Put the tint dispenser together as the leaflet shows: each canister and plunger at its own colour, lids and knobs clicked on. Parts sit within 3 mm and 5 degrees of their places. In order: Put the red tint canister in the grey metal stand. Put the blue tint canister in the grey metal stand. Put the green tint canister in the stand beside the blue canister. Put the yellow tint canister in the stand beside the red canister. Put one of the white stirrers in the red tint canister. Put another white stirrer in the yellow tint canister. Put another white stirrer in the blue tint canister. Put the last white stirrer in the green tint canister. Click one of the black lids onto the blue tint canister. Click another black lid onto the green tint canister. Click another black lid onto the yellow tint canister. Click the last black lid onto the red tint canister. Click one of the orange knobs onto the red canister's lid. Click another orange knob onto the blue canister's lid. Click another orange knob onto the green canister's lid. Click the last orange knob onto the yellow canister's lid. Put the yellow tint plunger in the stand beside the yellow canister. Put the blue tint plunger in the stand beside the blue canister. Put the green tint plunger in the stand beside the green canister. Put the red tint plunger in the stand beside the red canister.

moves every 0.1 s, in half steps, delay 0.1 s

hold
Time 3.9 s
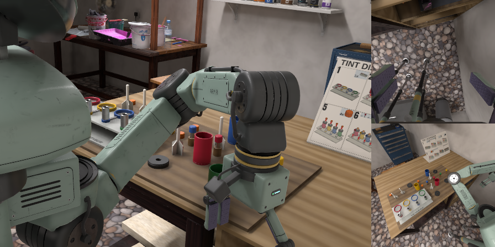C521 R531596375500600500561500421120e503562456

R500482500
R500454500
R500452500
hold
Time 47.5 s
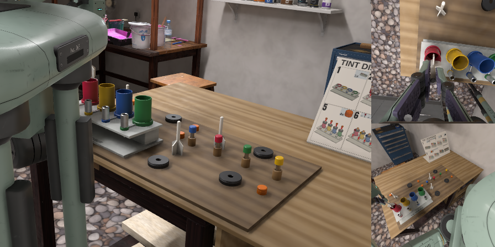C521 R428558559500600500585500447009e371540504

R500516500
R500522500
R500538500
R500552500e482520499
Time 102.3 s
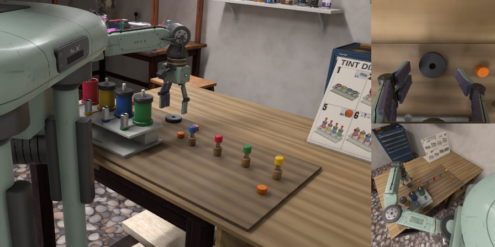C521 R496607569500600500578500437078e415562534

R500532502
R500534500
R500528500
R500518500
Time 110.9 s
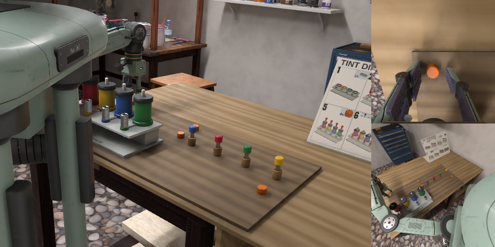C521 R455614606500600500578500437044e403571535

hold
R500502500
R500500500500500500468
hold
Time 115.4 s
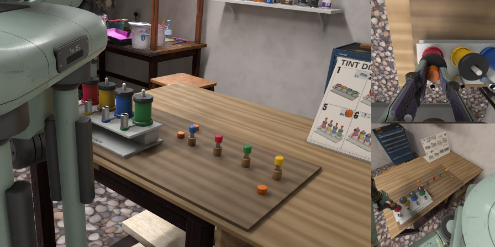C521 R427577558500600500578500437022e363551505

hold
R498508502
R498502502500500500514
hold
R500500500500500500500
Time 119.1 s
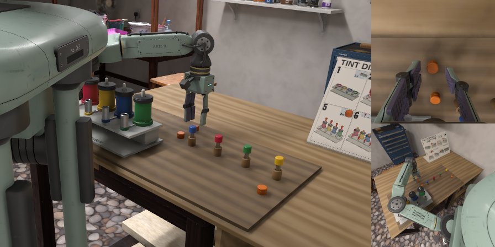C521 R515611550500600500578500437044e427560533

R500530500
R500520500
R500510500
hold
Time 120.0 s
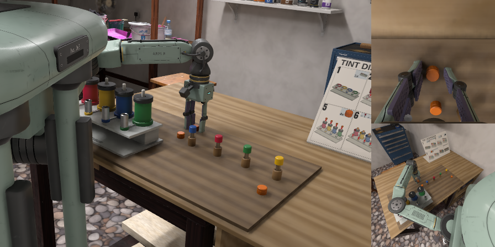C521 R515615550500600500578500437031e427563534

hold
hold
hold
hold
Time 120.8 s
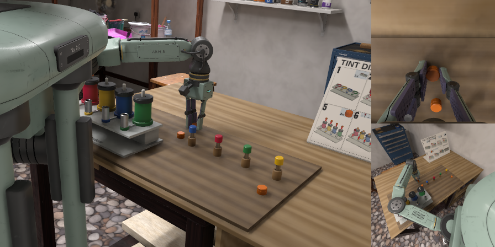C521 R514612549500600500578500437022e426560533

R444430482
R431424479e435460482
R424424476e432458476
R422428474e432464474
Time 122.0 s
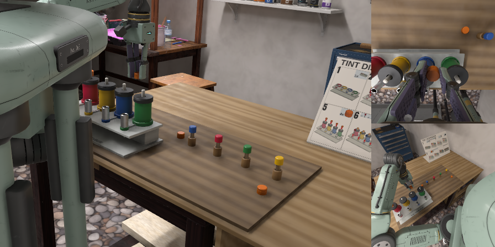C521 R465567534501600501578500437022e384543515

R455476486e470498481
R478490494
hold
hold
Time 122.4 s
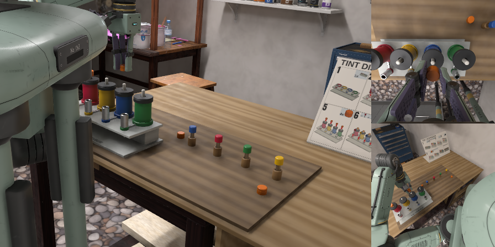C521 R459564532500600500578500437022e380542513

R500500500
R498502500
R500516500
R500532500
R500538500
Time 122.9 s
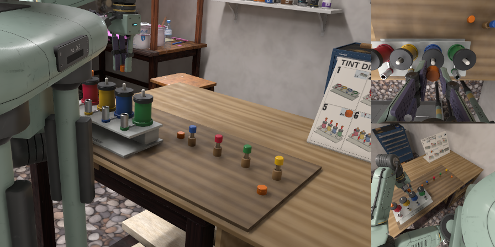C521 R459566532500600500578500437022e379544514

R500538500
R500530500
R500524500
R500520500
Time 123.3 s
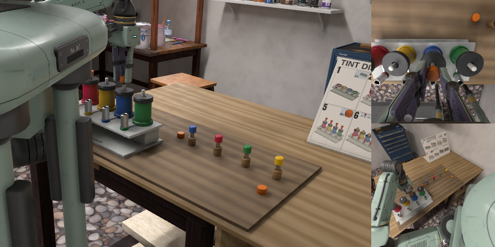C521 R459574532500600500578500437022e378548515

R500518500
R500518500e493504497
R500516500
hold
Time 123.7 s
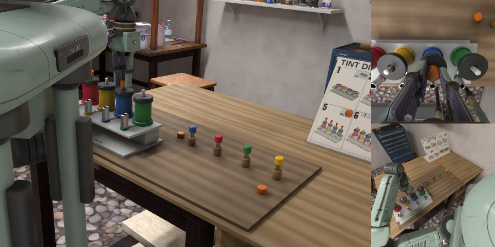C521 R459576532500600500578500437022e377548515

R500516502
hold
hold
R500508500
R500502500498500500514
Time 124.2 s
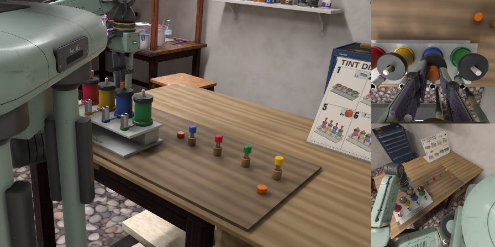C521 R459577532500600500578500437022e377548515

R500500500
hold
hold
R500496500
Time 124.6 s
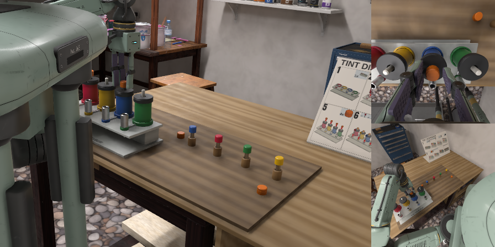C521 R459577532500600500578500437036e377548515

R500482502
R502466500
R514458487
R532456474
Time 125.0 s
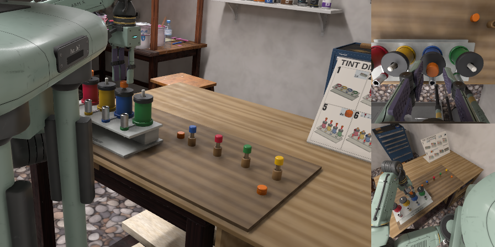C521 R460571531500600500578500437036e379546514

R557468456e544458498
R573488443500500500508e555470510
R579504436e567496530
R581512435e576506536
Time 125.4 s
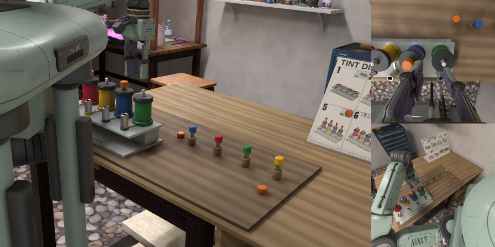C521 R475567520500600500578500437039e391540517

R580516438e580510535
R579518436e581510529
R579522436e589514528
R580524438e592514523
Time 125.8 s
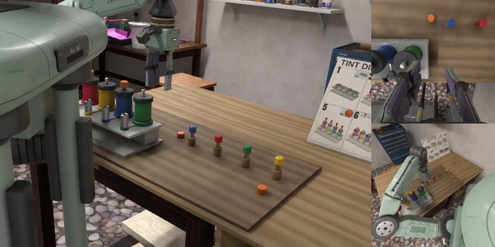C521 R492571506500600500578500437044e410542524

R578526440e588506512
R576528439e594516510
R576530439e593516505
R578532440e588508493
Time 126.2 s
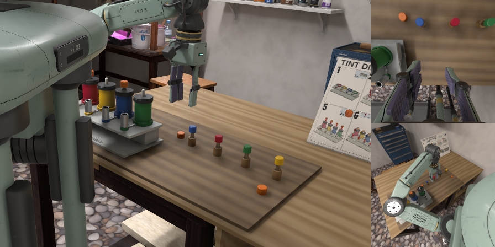C521 R509577492499600500578500437044e430544526

R578532440e595522494
R578534438e596524490
R576536441
R574536441
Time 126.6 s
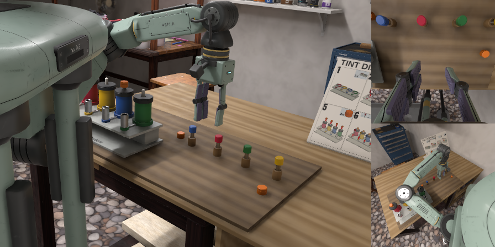C521 R526584479499600500578500437044e451548522

R574538441
R575542443
R575544443
R571546446e569514458
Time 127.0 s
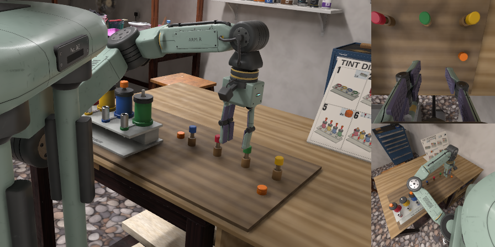C521 R542593466499600500578500437044e468551515

R567552448e563518459
R559552456e554522465
R543548469
R524536485
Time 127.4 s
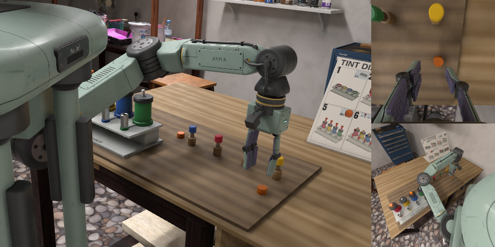C521 R554604456499600500578501437044e481555506

R509520496
hold
hold
hold
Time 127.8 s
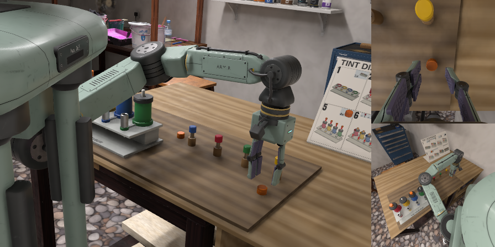C521 R555606455500600500578500437044e481556506

R498512502
R499524504
R499534504
R500536502
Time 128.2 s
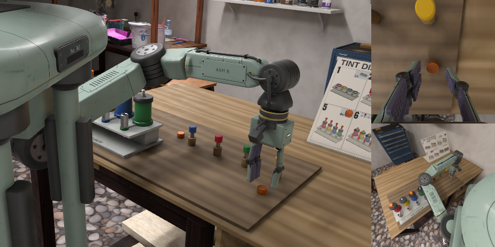C521 R555611456500600500578500437044e481559508

R500530500
R500520500
hold
R500502500
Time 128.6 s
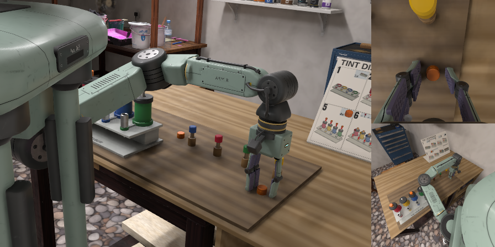C521 R555615456500600500578500437044e482561509

R500500500500500500469
hold
hold
hold
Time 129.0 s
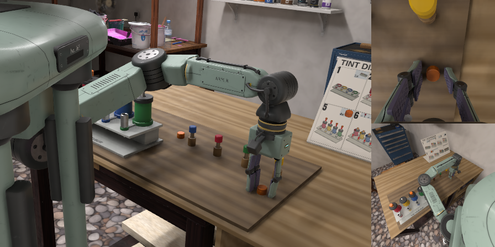C521 R555615456500600500578500437033e482561509

hold
hold
hold
hold
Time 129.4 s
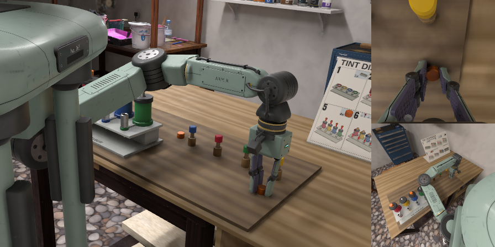C521 R555615456500600500578500437022e482561509

R500498500
R494484503e494484499
R487468509
R466454527
R446448545
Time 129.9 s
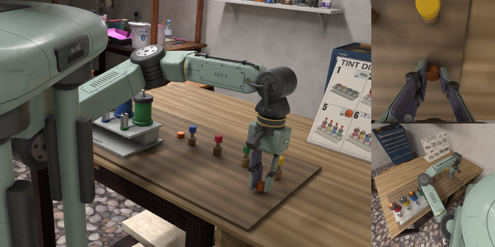C521 R553611457500600500578499437022e478557510

R431444556
R424444559e422472539
R424448559e419472536
R422448562
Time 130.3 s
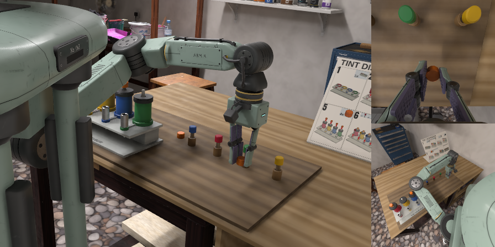C521 R538599469501600500578499437022e461552520

R420450562
R422452562
R420452562
R421452564e414494519
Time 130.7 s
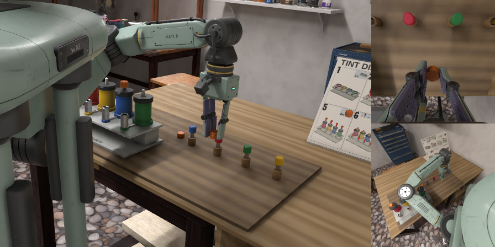C521 R521588483501600500578499437022e442550527

R420454562e417494512
R420454562e418498510
R419454565
R419456565
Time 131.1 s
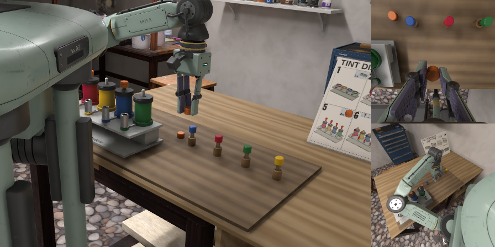C521 R504578496501600500578499437022e423550529

R421458564e427504500
R419456566e415484484
R419458565e414478476
R426464559e423478472
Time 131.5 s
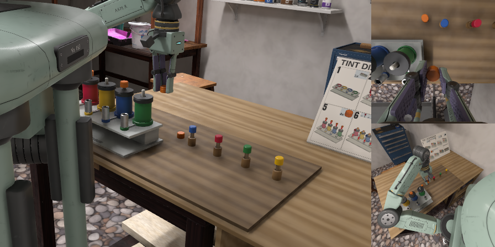C521 R486569510501600499578499437022e406549527

R442474548e438480473
R459486532e457486480
R479496516e480494490
hold
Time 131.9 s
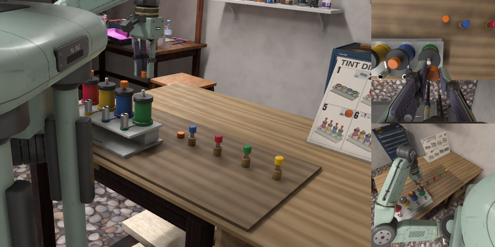C521 R475564519500600500578499437022e395546523

hold
hold
hold
R500516502
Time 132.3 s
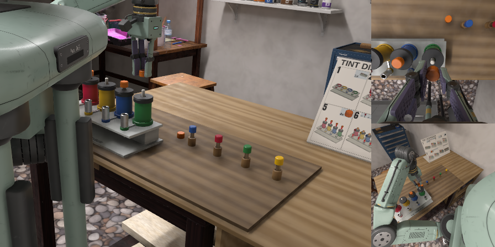C521 R475564519500600500578500437022e396546523

R501532504
R500540502
R500538500
R500530500
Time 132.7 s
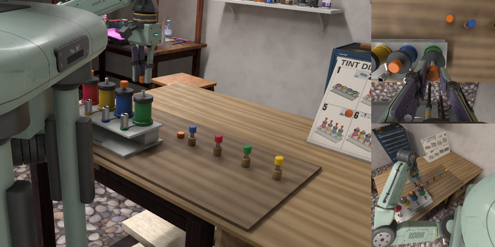C521 R475571520500600500578500437022e394550524

R500524500
R500520500
R500518500
R500516500
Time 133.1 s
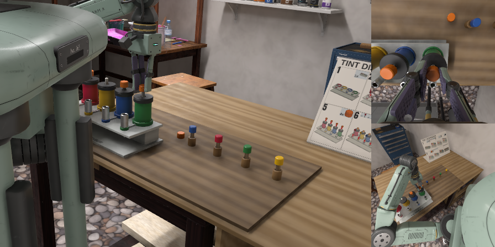C521 R475576520500600500578500437022e393553525

R500516500
R500518500
hold
hold
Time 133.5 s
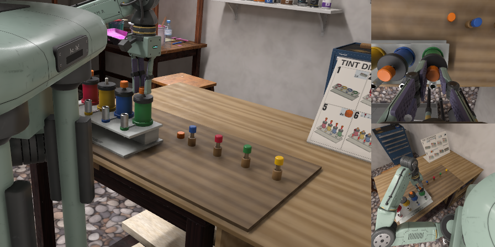C521 R475577519501600500578500437022e393553525

R500508502
R500502502500500502514
R500500500
R500500500500500500500
hold
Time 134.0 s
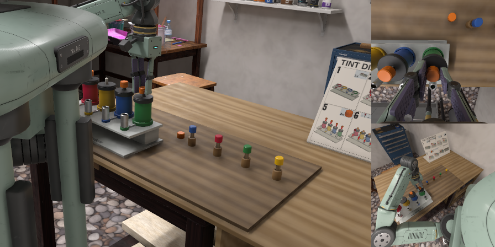C521 R475577520500600500578500437032e393553525

R500496500
R500480500e501484494
R502464502
R511462514500498500500
